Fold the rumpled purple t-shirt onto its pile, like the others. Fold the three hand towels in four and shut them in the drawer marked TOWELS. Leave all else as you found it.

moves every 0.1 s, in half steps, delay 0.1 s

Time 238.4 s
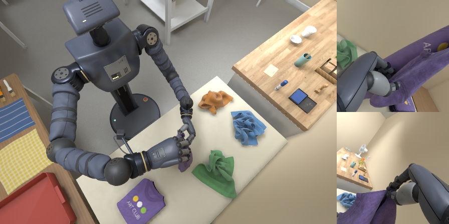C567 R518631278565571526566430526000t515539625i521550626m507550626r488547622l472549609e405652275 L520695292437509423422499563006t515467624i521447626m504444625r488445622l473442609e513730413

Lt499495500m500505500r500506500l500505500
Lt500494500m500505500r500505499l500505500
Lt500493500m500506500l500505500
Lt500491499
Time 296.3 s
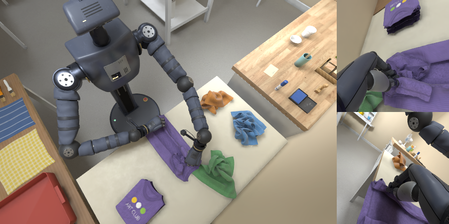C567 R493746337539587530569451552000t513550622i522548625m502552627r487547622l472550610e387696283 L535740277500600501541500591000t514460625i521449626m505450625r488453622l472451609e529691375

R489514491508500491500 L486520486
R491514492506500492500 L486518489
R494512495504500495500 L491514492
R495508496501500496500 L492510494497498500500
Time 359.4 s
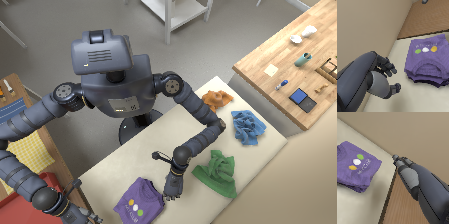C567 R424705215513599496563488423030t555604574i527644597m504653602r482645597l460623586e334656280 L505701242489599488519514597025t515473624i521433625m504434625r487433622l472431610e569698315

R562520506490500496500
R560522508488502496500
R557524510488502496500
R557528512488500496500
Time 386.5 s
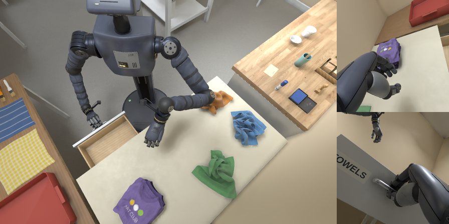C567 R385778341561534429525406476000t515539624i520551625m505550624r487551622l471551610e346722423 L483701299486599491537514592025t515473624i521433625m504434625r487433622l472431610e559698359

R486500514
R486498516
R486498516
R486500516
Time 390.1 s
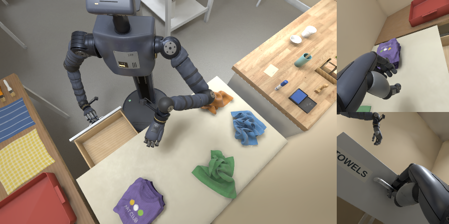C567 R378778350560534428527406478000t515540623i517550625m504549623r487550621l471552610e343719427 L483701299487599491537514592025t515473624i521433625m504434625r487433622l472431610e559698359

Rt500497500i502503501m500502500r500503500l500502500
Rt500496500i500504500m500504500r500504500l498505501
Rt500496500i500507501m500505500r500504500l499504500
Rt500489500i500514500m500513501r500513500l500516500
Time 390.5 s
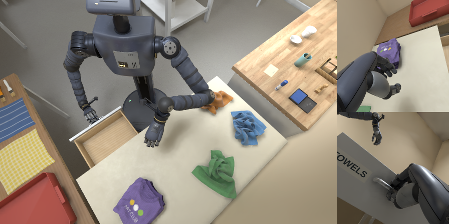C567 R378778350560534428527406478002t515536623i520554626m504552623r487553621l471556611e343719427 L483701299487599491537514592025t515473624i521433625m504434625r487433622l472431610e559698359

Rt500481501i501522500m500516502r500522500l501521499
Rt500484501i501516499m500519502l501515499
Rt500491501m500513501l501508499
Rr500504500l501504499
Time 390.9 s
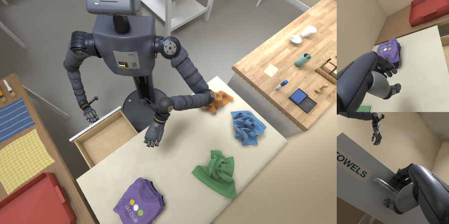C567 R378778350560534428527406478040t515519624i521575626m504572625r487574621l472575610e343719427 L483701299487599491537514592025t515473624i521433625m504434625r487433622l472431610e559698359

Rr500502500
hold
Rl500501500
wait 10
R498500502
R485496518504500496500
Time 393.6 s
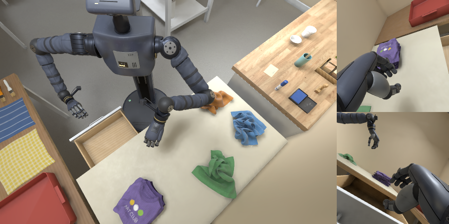C567 R370744348563553443538415463044t515517624i521576625m504576625r487577621l472579609e318680429 L482701299487599491537514592025t515473624i521433625m504434625r487433622l472431610e559698359

R505450468504500508500
R507454468506500506500e489454478
R511450462506498506500e503492526
R509442456506498508500e509512548
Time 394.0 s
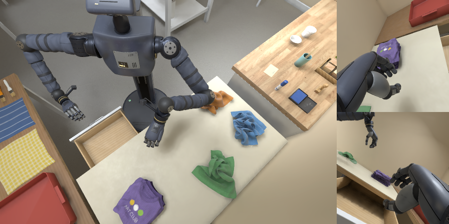C567 R372733341560559447543419459044t515517624i521576625m504576625r487577621l472579609e313666421 L483701299487599491537514592025t515473624i521433625m504434625r487433622l472431610e559698359

R507438452506500508500e507510534
R510440450508500508500e502504510
R514442450508500510500e500500498
R516440449506500510500e498496486
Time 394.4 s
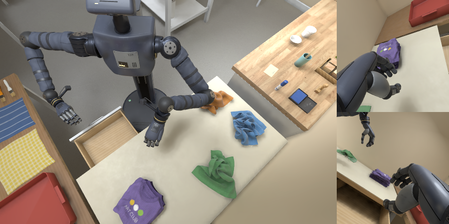C567 R374721330557566451549425455044t515517624i521576625m504576625r487577621l472579609e314668427 L483701299487599491537514592025t515473624i521433625m504434625r487433622l472431610e559698359

R517438453506500508500e495492478
R517438455506500506500e493488476
R519438455506500506500e493486470
R519438455506500506500e493482466
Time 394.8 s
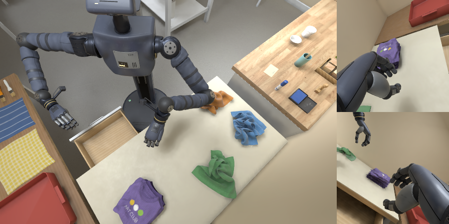C567 R378708320553572454553430452044t515517624i521576625m504576625r487577621l472579609e313666423 L483701299487599491537514592025t515473624i521433625m504434625r487433622l472431610e559698359

R519444461506500506500e495482464
R517450465504500506500e497484466
R513462474e499488472
R509472482502502502500e499490480
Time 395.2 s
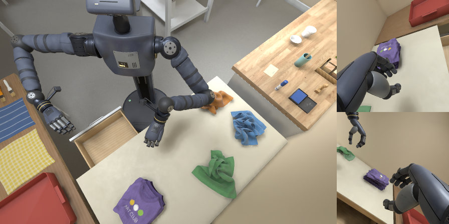C567 R381696312549576457557435450044t515517624i521576625m504576625r487577621l472579609e312662415 L483701299487599491537514592025t515473624i521433625m504434625r487433622l472431610e559698359

R506486490
hold
hold
hold
hold
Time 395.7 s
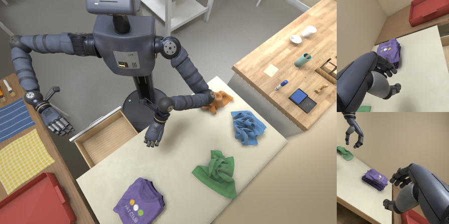C567 R382694310548576457557435449044t515517624i521576625m504576625r487577621l472579609e312660412 L483701299487599491537514592025t515473624i521433625m504434625r487433622l472431610e559698359

hold
B500500506
B500500517
B500500531
R504498500 L504500500 B500500542
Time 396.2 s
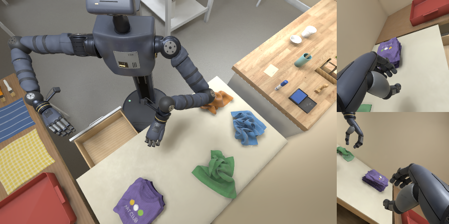C567 R384694309549576458557435450044t515517624i521576625m504576625r487577621l472579609e312660409 L485701300487599491536514592025t515473624i521433625m504434625r487433622l472431610e561698361

B500500553
B500500561
R502500498500498500500 L502500502 B500500568
B500500573
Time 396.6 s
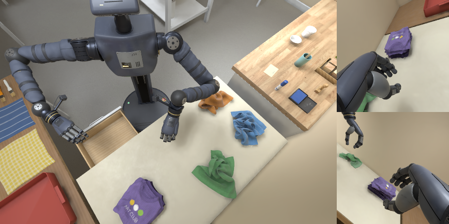C567 R407694299556576468565435461044t515517624i521576625m504576625r487577621l472579609e319660381 L507701308489599488519514597025t515473624i521433625m504434625r487433622l472431610e572698385

B500500576
B500500577
B500500577
B500500574
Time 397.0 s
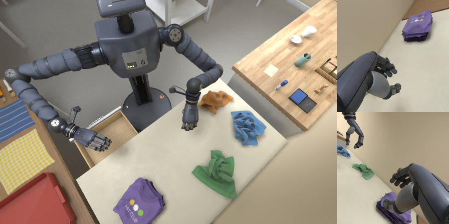C567 R433694292561576480572435475044t515517624i521576625m504576625r487577621l472579609e329660359 L530701321491599486499514599025t515473624i521433625m504434625r487433622l472431610e577698406

B500500568
B500500561
R499500502 B500500553
B500500543
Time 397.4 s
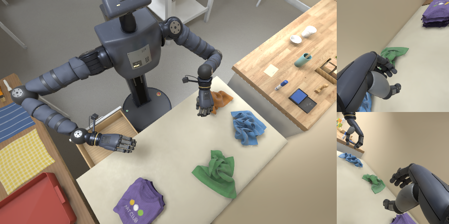C567 R462694291564576493576435491044t515517624i521576625m504576625r487577621l472579609e346660334 L550701340494599485478514597025t515473624i521433625m504434625r487433622l472431610e579698433

R497500500 L498500499 B500500531
B500500519
hold
R496500499500502500500 L497498497
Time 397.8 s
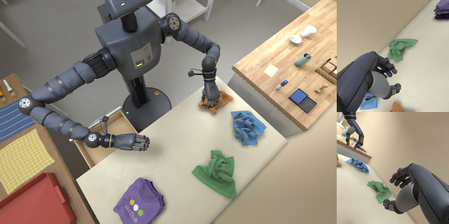C567 R475694293565576500576435498044t515517624i521576625m504576625r487577621l472579609e355660324 L558701350496599484469514594025t515473624i521433625m504434625r487433622l472431610e577698446

hold
hold
hold
L502502501t500501500i500499500m500499500r500499500l500498500
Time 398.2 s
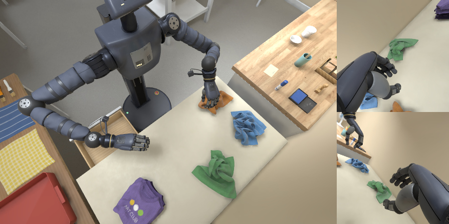C567 R475694293565576499576435498044t515517624i521576625m504576625r487577621l472579609e355660325 L558701350496599484469514594025t515473624i521433625m504434625r487433622l472431610e577698445

L500506503494500495500t500503500i500497500m500497500r500497500l500497500
L501514506488502490500
L501522511483504486500
L503528518478504482500
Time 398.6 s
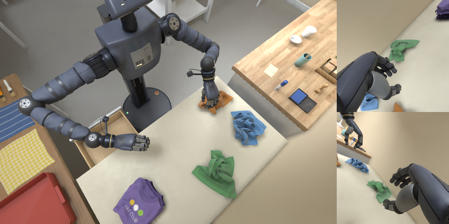C567 R475694293565576499576435498044t515517624i521576625m504576625r487577621l472579609e355660325 L558702350499598480470519593029t515475624i521431625m504431625r487431622l472429610e577699449

L502532522477504481500
L503536525477504481500
L503538528477504481500
L503538531477504481500
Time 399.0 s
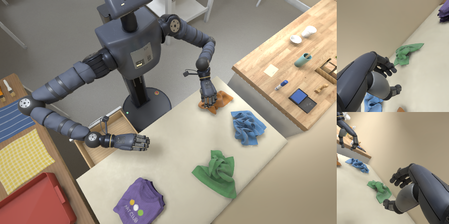C567 R475694293565576499576435498044t515517624i521576625m504576625r487577621l472579609e355660325 L559709354511593464476538589031t515476624i521430625m504431625r487430622l472428610e573703465

L502538532478504482500
L504540534478504482500
L505544535477504481500
L504546537478504480500
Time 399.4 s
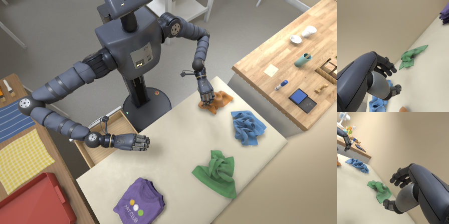C567 R475694293565576499576435498044t515517624i521576625m504576625r487577621l472579609e355660325 L560717360522583448485555582031t515476624i521430625m504431625r487430622l472428610e564704483

L503546538481504479500
L503548541482502478500
L504552547484498475500
L504552549489496473500
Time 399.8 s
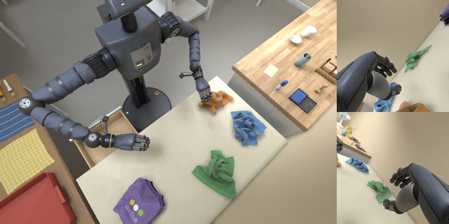C567 R475694293565576499576435498044t515517624i521576625m504576625r487577621l472579609e355660325 L562726368532569436497569573031t515476624i521430625m504431625r487430622l472428610e546710497

L503550551493496474500
L502548548493496477500
L504538539494498482500
L503528528497498487500
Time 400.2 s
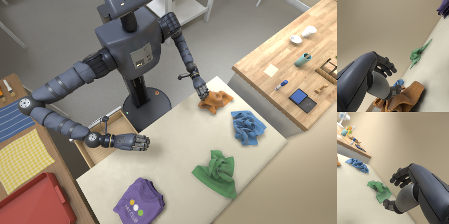C567 R475694293565576499576435498044t515517624i521576625m504576625r487577621l472579609e355660325 L563736379546557432509573568031t515476624i521430625m504431625r487430622l472428610e516718502

L501514514
L499504504500500497500
L500500500
hold
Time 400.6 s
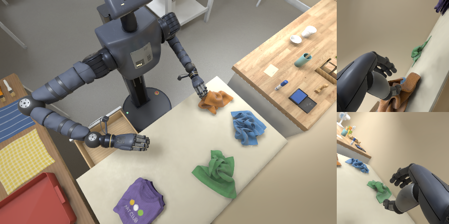C567 R475694293565576499576435498044t515517624i521576625m504576625r487577621l472579609e355660325 L563740383550553432513573567031t515476624i521430625m504431625r487430622l472428610e507720501

hold
hold
L503498493
L507498485
L510500478
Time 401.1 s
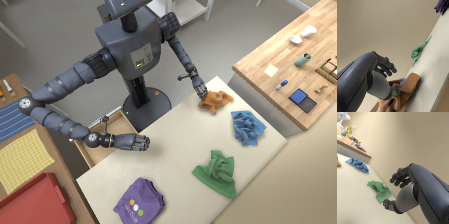C567 R475694293565576499576435498044t515517624i521576625m504576625r487577621l472579609e355660325 L564740382550553432514573567031t515476624i521430625m504431625r487430622l472428610e508720501

L512500476499500502500
L513500474
L516500474
L517500475
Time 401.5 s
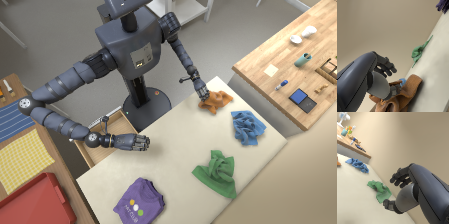C567 R475694293565576499576435498044t515517624i521576625m504576625r487577621l472579609e355660325 L566740376550553431513574566031t515476624i521430625m504431625r487430622l472428610e512722497

L519498477
L518498478
L517498483
L514498489
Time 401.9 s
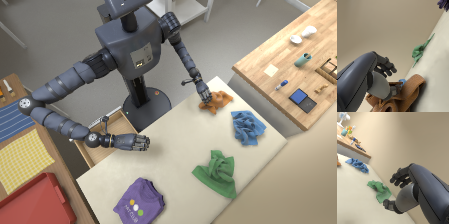C567 R475694293565576499576435498044t515517624i521576625m504576625r487577621l472579609e355660325 L570740371550553431513574566031t515476624i521430625m504431625r487430622l472428610e519724494

L511498493
hold
hold
hold
L503498497
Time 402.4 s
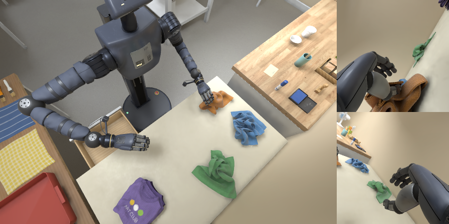C567 R475694293565576499576435498044t515517624i521576625m504576625r487577621l472579609e355660325 L572740370550553431513574566031t515476624i521430625m504431625r487430622l472428610e522725492

L504498495
L505498494
L506498492
L508496491
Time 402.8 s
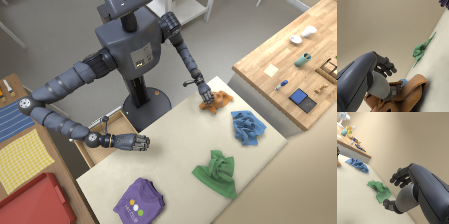C567 R475694293565576499576435498044t515517624i521576625m504576625r487577621l472579609e355660325 L573739369550553431513574566031t515476624i521430625m504431625r487430622l472428610e523725492

L508496491
L505496494
L503498497
hold
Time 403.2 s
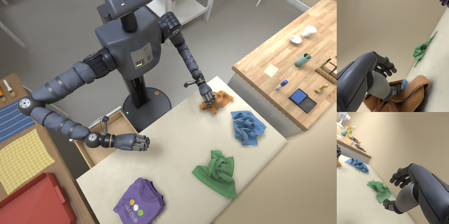C567 R475694293565576499576435498044t515517624i521576625m504576625r487577621l472579609e355660325 L574738367550553431513574566031t515476624i521430625m504431625r487430622l472428610e525725490

hold
L500502500t500495500i500504500m500504500r500505500l500504500
Li500505500m500505500r500506500l500505500
L500504503t500495500i500505500m500505500r500506500l500505500
Lt500496500i500505500m500505500r500506500l500506500
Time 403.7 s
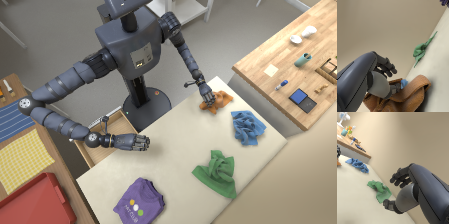C567 R475694293565576499576435498044t515517624i521576625m504576625r487577621l472579609e355660325 L574739367550553431513574566023t515472624i521434625m504435625r487435622l472432610e525725490

L502504504t500496500i500505500m500505500r500506500l500506500
Lt500496500i500505500m500505500r500506500l500506500
L500504503t500496500i500505500m500505500r500506500l500506500
L500504503t500496500i500505500m500505500r500506500l500506499
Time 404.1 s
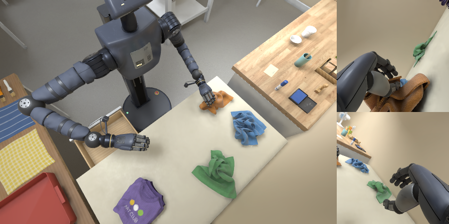C567 R475694293565576499576435498044t515517624i521576625m504576625r487577621l472579609e355660325 L574739368550553431513574566012t515467624i521440625m504441625r487442622l472440610e525725490

L500502503t500496500i500505500m500505500r500506500l500507499
L500502503t500496500i500506500m500505500r500506499l501506500
Lt499495500i500506500m500505500r500506499l501505500
Lt499495500i500506499m500506500l501504500
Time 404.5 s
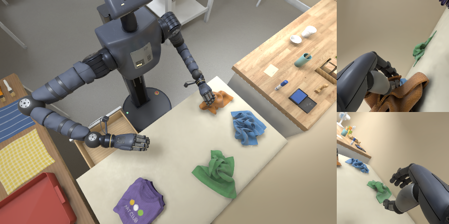C567 R475694293565576499576435498044t515517624i521576625m504576625r487577621l472579609e355660325 L574740369550553431513574566002t515464625i521446626m504447626r487450622l472448609e524725490

Lt500493499i500507498m500506499
Lt500490497i499507498m500504498
Lt502475490i498515494m501508495
Lt504463482i497522490m501511493
Lt505460479i497523489m501512493
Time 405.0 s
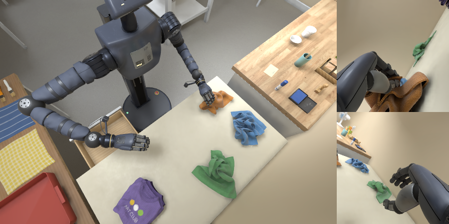C567 R475694293565576499576435498044t515517624i521576625m504576625r487577621l472579609e355660325 L574740369550553431513574566000t515463625i521449626m504449626r487453621l473451609e524725490

hold
Lm503509495
hold
hold
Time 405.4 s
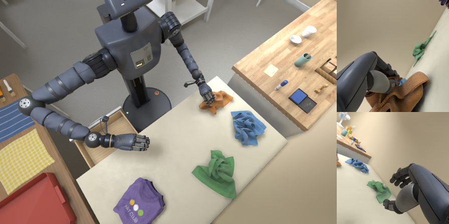C567 R475694293565576499576435498044t515517624i521576625m504576625r487577621l472579609e355660325 L574740369550553431513574566000t517461625i522450626m502452624r487453621l473451609e524725490

hold
hold
L504480498502500504500
L508458493505500509500
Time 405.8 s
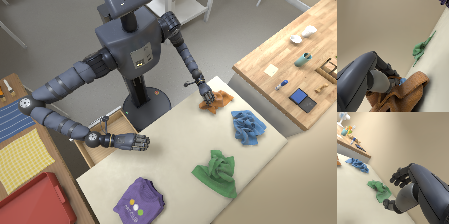C567 R475694293565576499576435498044t515517624i521576625m504576625r487577621l472579609e355660325 L575740369550553432513574567000t517461625i522450626m504451625r487453621l473451609e524725490

L509438489506498515500
L510426485505498519500
L510420485505498519500
L510420485508500519500
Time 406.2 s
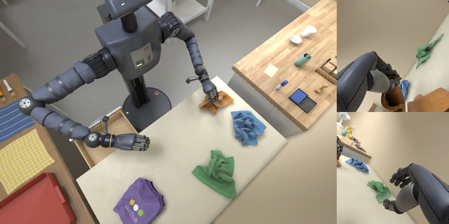C567 R475694293565576499576435498044t515517624i521576625m504576625r487577621l472579609e355660325 L577726366544561434504572569000t517461625i522450626m505451625r487453621l473451609e542715494

L508422483507500516500e598416487
L507422482504500514500e579424482
L505422478502500510500e564438475
L502424476501502508500e554446471
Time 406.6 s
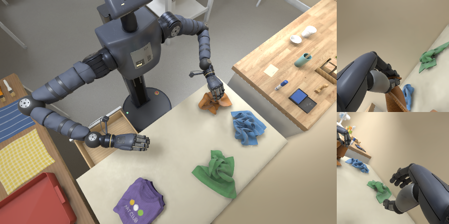C567 R475694293565576499576435498044t515517624i521576625m504576625r487577621l472579609e355660325 L578709362536569437495569573000t517461625i522449626m505451625r487453621l473451609e563698491

L499426473501502508500
L497424472504500508500
L495426471504500508500
L492426468501502508500
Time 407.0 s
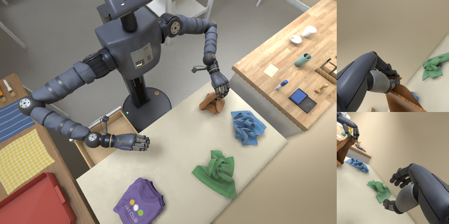C567 R475694293565576499576435498044t515517624i521576625m504576625r487577621l472579609e355660325 L578693357532572439491567574000t517461625i522449626m505451625r487453621l473451609e574688484

L490426468501502508500
L491426470501502508500
L491426470502502510500
L490426471504500508500
